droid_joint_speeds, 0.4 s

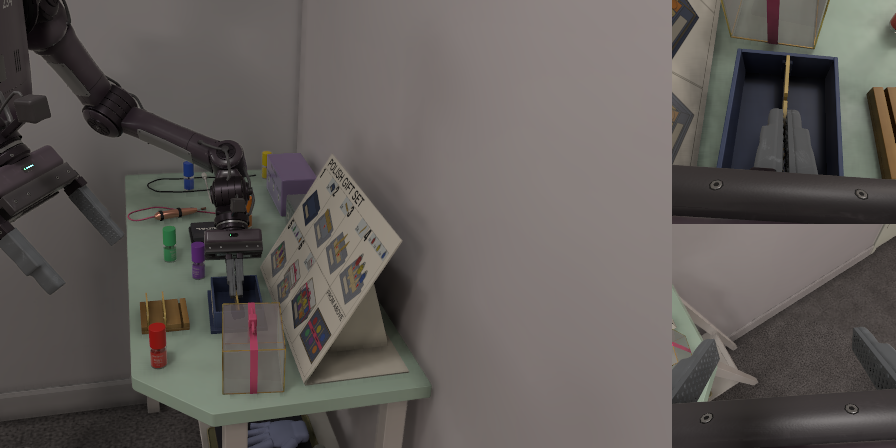R joints 42 126 -47 144 -38 -14 -48, 407 -401 368, 67 -13 -73, -19 -98 0, 110. L joints 17 31 -30 76 -59 -6 -170, 486 96 43, 19 -71 -68, -97 -26 0, 2. Torso joints 845. Base. Camera 701 -1079 741, -2 91 -42, 100 5 6

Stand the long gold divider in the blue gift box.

[0.00, 0.00, 0.00, 0.00, 0.00, 0.00, 0.00, 0.00, 0.03, 0.02, -0.07, -0.03, 0.05, 0.05, 0.01, 1.00, 0.000, 0.000, 0.000, 0.000]
